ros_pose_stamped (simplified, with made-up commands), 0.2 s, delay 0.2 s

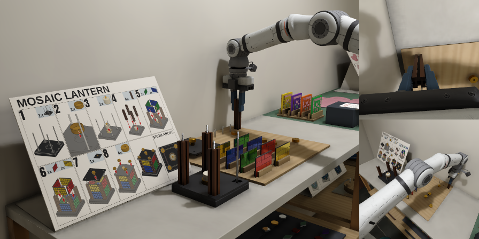R 768 -237 92, 0 0 -100, -99 15 0, 21. Camera 119 1107 423, 55 -80 -24, -83 -56 -2
pose: {position: {x: 0.7683, y: -0.2369, z: 0.0921}, orientation: {x: 0.651, y: -0.759, z: 0.001, w: 0.000}}
gripper: {position: 0.0210}

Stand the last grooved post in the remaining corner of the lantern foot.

pose: {position: {x: 0.7686, y: -0.2368, z: 0.1012}, orientation: {x: 0.651, y: -0.759, z: 0.001, w: 0.000}}
gripper: {position: 0.0094}
